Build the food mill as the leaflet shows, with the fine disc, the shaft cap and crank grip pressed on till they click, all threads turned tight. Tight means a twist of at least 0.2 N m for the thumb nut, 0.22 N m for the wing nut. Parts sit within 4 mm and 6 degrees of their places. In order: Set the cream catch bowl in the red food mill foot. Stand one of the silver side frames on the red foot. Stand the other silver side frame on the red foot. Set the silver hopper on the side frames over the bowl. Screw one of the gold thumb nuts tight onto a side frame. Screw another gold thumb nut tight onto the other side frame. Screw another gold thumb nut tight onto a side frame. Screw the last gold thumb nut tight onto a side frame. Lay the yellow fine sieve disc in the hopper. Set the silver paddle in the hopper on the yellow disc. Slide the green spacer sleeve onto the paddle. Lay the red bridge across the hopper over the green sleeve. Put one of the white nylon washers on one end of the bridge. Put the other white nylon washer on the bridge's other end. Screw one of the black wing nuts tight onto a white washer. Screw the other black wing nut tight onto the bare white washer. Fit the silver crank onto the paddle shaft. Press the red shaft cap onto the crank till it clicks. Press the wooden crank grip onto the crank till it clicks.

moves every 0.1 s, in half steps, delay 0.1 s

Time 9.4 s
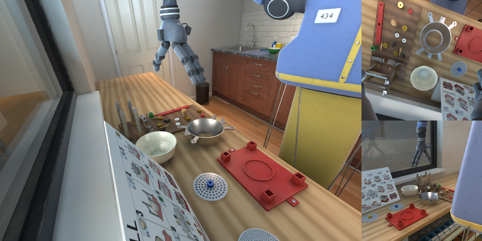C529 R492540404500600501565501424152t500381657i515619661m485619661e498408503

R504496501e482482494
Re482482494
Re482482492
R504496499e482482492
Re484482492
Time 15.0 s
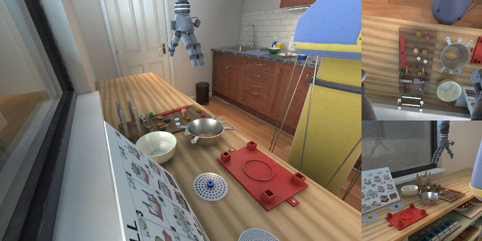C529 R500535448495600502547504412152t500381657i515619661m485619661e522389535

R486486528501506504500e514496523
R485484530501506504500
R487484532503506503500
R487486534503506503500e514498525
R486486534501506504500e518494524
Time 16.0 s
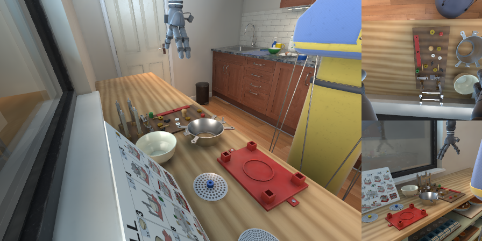C529 R490529466490599503536507407152t500381657i515619661m485619661e532385549

R489486542501508504500e522502534
R489486542501508504500e522502534
R489488542500508502500e520504532
R492488543500508502500e522504534
R492488545500508502500e523506536
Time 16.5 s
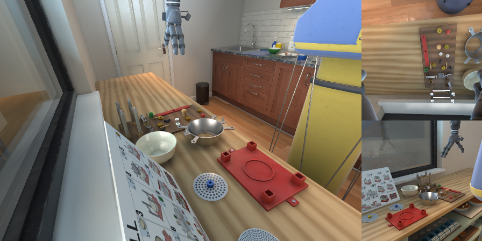C529 R487526477488599504529507405152t500381657i515619661m485619661e538385558

R494490545501508504500e523508536
R494490545500508502500e523510536
R498494544499508502500e525510535
R498494544499508502500
R498494544499508502500
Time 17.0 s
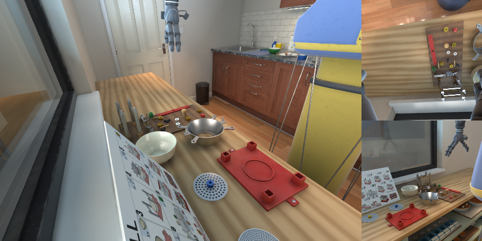C529 R484524490486599504522507403152t500381657i515619661m485619661e545386567

R500496541500510500500
R501498541500510500500e520516532
R501500541498508500500e524516531
R503502540498508500500e525520535
R505504540498508500500
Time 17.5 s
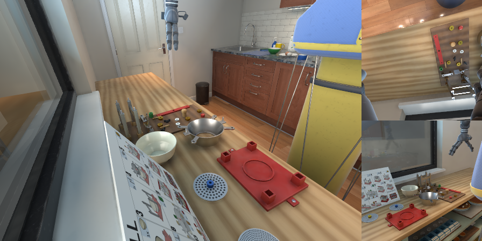C529 R483524501486599503514505401152t500381657i515619661m485619661e552389577

R505504538498508500500
R507506537498508500500
R508508535498508500500e520530534
R509510531498506499500e519536537
R509512531498506499500e518536533
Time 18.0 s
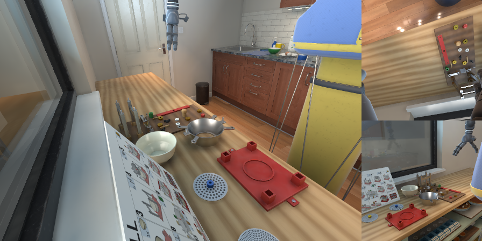C529 R484527511486599501507502400152t500381657i515619661m485619661e559394585

R509514529498506499500e518534531
R510516526496506499500e517536529
R511518522496506499500e515536527
R513520520498506499500e513540528
R512520518498506499500e512540526
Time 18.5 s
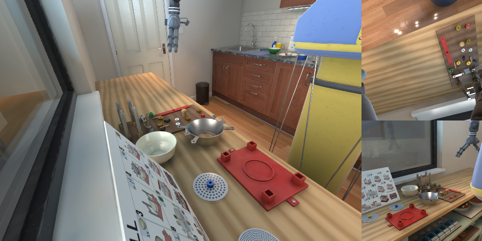C529 R486532519487599498502498400152t500381657i515619661m485619661e564403593

R512520516495504497500e512540524
R513522513495504497500e512542524
R513524509495504497500e509542520
R514524505495504497500e506542517
R513524503495502497500e506542517
